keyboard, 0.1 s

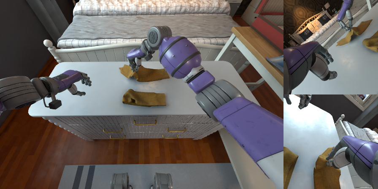R -34 409 437, 0 100 0, -88 0 48, 0, tips 15 41 125, 22 52 126, 3 50 125, -13 47 122. L -253 394 299, 9 97 24, -32 26 -91, 31, tips 15 -24 124, 21 -70 125, 4 -70 125, -12 -71 122. Base. Head 0 56. Camera 652, 0 83 56, 100 0 0

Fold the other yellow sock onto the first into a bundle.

R> d3 r22 s3 q1
